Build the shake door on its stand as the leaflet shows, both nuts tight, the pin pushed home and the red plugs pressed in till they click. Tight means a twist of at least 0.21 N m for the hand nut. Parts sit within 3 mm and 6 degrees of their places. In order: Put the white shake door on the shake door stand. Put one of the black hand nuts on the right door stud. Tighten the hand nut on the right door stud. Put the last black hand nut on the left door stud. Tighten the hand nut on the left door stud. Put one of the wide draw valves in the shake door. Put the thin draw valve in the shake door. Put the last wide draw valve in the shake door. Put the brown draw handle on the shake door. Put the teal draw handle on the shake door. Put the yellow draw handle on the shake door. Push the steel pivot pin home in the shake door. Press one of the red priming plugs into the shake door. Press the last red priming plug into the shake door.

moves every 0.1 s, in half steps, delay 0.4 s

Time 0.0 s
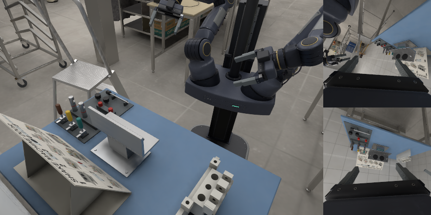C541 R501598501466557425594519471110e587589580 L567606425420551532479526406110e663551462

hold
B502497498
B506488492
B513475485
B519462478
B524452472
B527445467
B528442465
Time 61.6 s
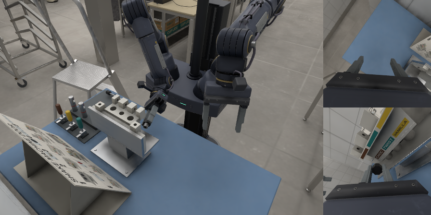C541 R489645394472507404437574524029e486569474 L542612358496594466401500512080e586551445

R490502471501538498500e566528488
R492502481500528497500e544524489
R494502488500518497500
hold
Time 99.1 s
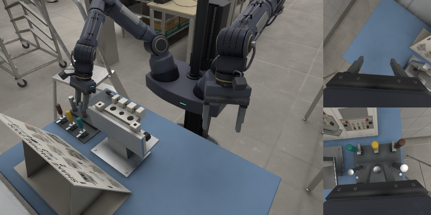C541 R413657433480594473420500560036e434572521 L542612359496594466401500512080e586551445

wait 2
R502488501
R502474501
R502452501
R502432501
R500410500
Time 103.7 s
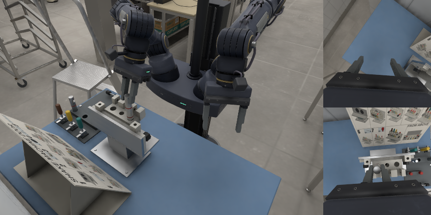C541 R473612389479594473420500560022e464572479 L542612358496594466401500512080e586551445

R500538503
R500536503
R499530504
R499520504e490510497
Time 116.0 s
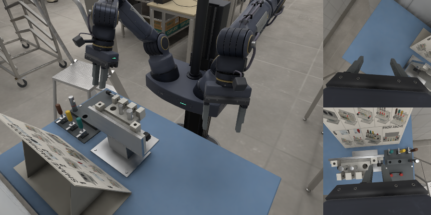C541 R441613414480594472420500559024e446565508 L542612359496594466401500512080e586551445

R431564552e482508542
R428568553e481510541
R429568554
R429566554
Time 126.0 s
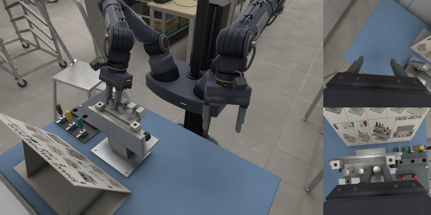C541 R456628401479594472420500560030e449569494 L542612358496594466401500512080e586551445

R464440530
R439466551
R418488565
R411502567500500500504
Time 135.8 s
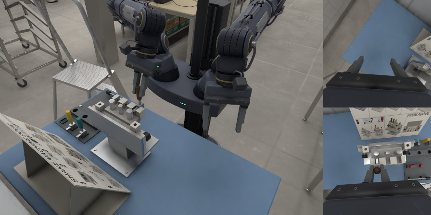C541 R480613399480594473420500560018e460568486 L542612358496594466401500512080e586551445

R492500494
R492500494
R494500495
hold
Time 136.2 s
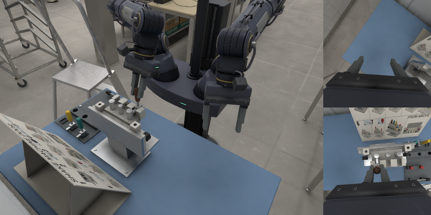C541 R479613397480594473420500560018e461568485 L542612358496594466401500512080e586551445

hold
hold
R499498502500500500510
R499498502500500500509
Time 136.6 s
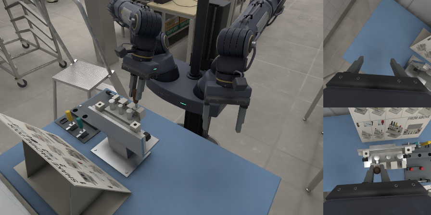C541 R478613395480594473420500560018e461569484 L542612358496594466401500512080e586551445

hold
hold
hold
hold
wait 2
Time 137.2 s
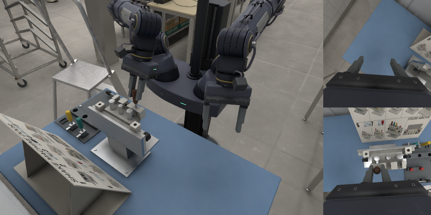C541 R478613395480594473420500560028e461569483 L542612358496594466401500512080e586551445

R502486507
R506470512
R511446521
R509434527e508488512
R487442536
R455464544
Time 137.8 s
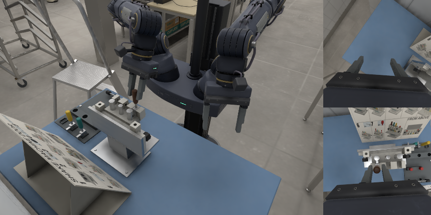C541 R478612396480594473420500560027e461569483 L542612358496594466401500512080e586551445

R426488551
R411500555
R404506557
R405506555e457496568
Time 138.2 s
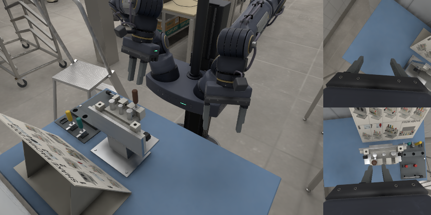C541 R475600402480594473420500560027e460565490 L542612358496594466401500512080e586551445

R404508554
R410512549500498500506
R417524537500496500500
R425540524500494500500
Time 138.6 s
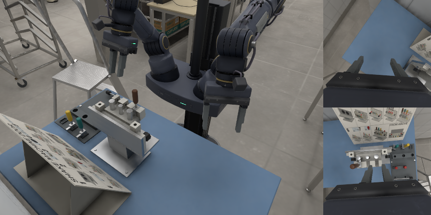C541 R459601412480594472420500560027e454563500 L542612358496594466401500512080e586551445

R439562503500490500500
R447576486500488500500e464530494
R452588477500486500500e460538483
R456592475500486500500e461540479
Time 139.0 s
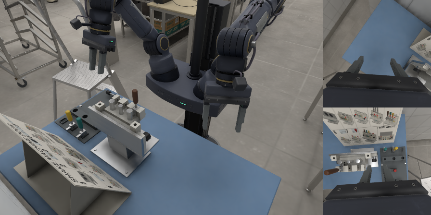C541 R439606421481594472418501558033e446563515 L542612359496594466401500512080e586551445

R457594474499484502500e463542476
R458594472499484502500e463546473
R459588475500486500500
R462580477500486500500
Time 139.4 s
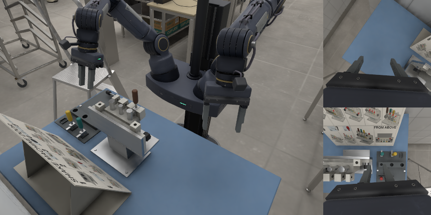C541 R428623417484594470413500550033e438569513 L542612358496594466401500512080e586551445

R472558483499490502500
R483534489499494502500
R492516497
hold
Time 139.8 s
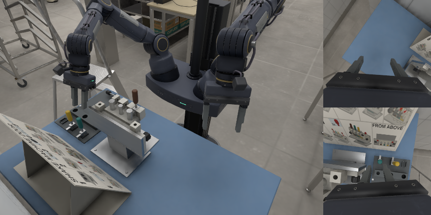C541 R421640412486594469409500541033e432577508 L542612359496594466401500512080e586551445

hold
hold
hold
hold
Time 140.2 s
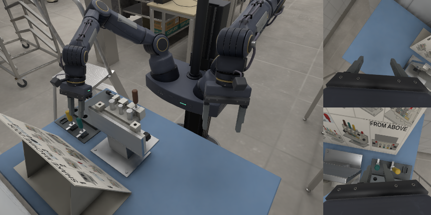C541 R417647409487594468407500537033e429582506 L542612359496594466401500512080e586551445

R502498501
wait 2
R502514501
R502532501
R502546501
R502548501
R502538501
R502522501e491514498
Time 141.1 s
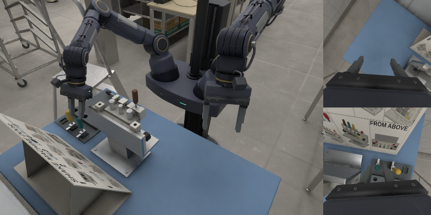C541 R417649409487594468407500537033e429582505 L542612359496594466401500512080e586551445

R502508501
hold
hold
R502498501499498502467
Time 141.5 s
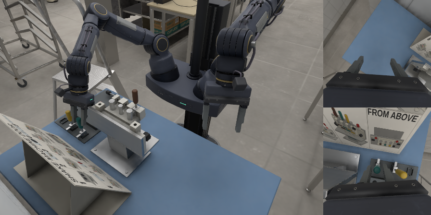C541 R417658409487594468407500537033e428585504 L542612359496594466401500512080e586551445

hold
hold
R500498503
hold
hold
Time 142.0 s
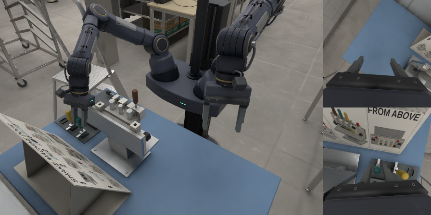C541 R418659409487594468407499537033e427586504 L542612359496594466401500512080e586551445

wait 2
R502484501
R502468504
R507440511
R514418518
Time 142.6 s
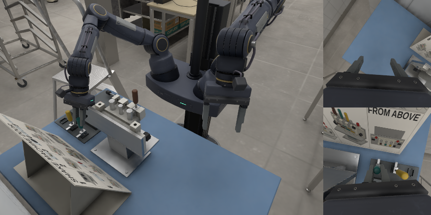C541 R417659409487594468407499537018e427586504 L542612359496594466401500512080e586551445

R525402527
R532404533501500498500e521460535
R548410543e525458543
R559420552e531454548
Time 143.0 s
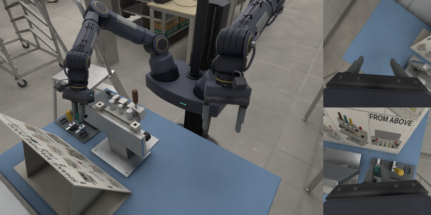C541 R419648411487594468407499537018e430580507 L542612358496594466401500512080e586551445

R568430556e536452551
R574434558e539454554
R578438556e541458551
R578444549
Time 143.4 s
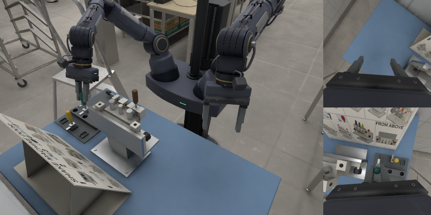C541 R426632418487594468407500537018e434573514 L542612359496594466401500512080e586551445

R581454526
R586466501
R591478475
R593488456
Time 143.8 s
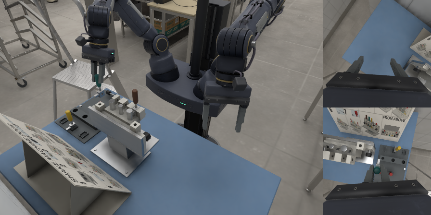C541 R441618429487594468407500537018e442564525 L542612359496594466401500512080e586551445

R597496445e506512415
R594496442e512516410
R573498446
R550498450
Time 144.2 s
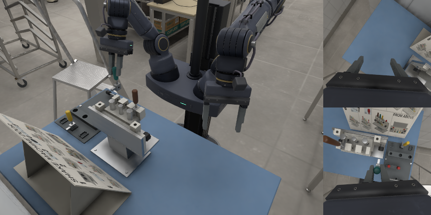C541 R459612427487594468407500537018e448560524 L542612359496594466401500512080e586551445

R516500457
R490502464
R480502474
R487500484
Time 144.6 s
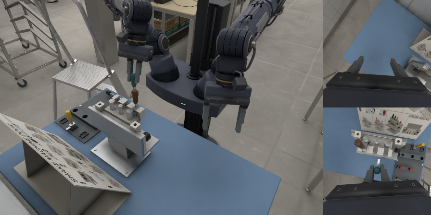C541 R476612415487594469407500537018e450562506 L542612358496594466401500512080e586551445

R494500495
hold
hold
hold
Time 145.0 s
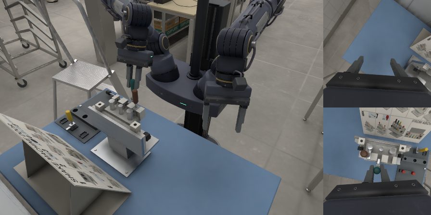C541 R474613408488594468407500537018e451565498 L542612358496594466401500512080e586551445

hold
R498498499
R497498498
R495500496
R494500495
R492498494
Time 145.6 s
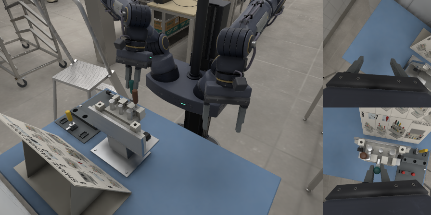C541 R474613407487594468407500537018e451566498 L542612358496594466401500512080e586551445

R494498495
R495498493
R495498493
R493498492
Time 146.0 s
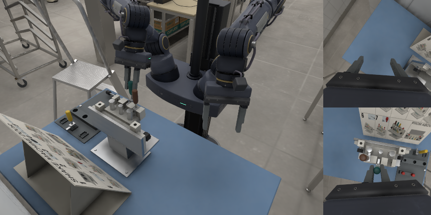C541 R473613406487594468407500537018e451566497 L542612358496594466401500512080e586551445

R492500494
R492500494
R494498495
R494498495
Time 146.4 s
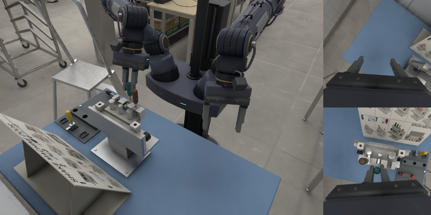C541 R472613404487594468407500537018e451567496 L542612358496594466401500512080e586551445

R494498495
R495498496
hold
R499498502
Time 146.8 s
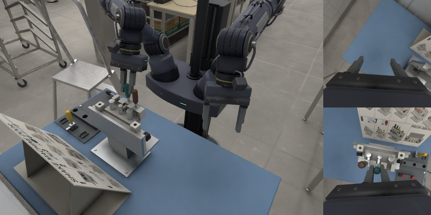C541 R470613402488594468407500537018e451568494 L542612358496594466401500512080e586551445

hold
hold
hold
hold
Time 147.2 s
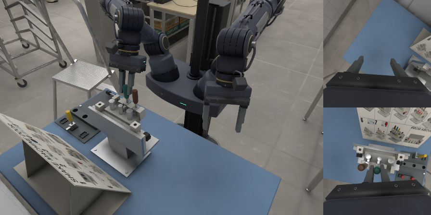C541 R469613401487594468407500537018e451568493 L542612358496594466401500512080e586551445

R499500504
hold
hold
hold
R500498503500500500510
R500498503500500500509
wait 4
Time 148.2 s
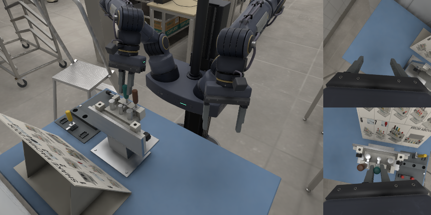C541 R469613401487594468407500537018e451568493 L542612358496594466401500512080e586551445

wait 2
R502486507
R506468512e502496504
R511444521e507490508
R508432529
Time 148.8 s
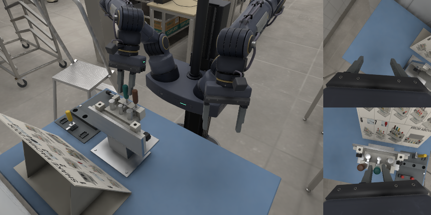C541 R469613401487594468407500537027e451568493 L542612358496594466401500512080e586551445

R480444538
R447470545
R416494551
R404504554
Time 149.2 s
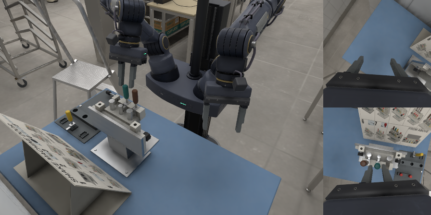C541 R471605404487594468407500537027e452567494 L542612358496594466401500512080e586551445

R399512553e465502564
R404518547500502500506e468506556
R409532538500504500500e472508544
R413546526500508500500
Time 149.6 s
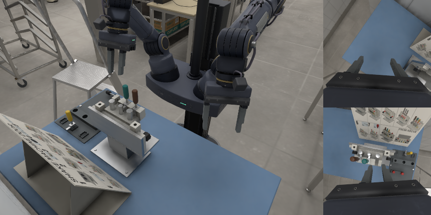C541 R459600413487594468407500537027e450564504 L542612358496594466401500512080e586551445

R419566512500512500500
R426578503500514500500
R428586497500514500500
R431588497500516500500
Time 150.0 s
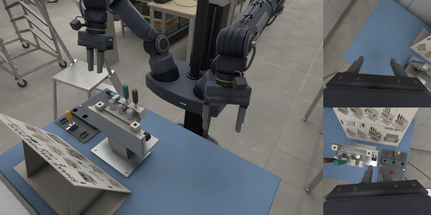C541 R439606421487594468408500538027e443564516 L542612359496594466401500512080e586551445

R428590497499516502500e466536485
R430588495499516502500
R431586497500514500500
R440576496500514500500
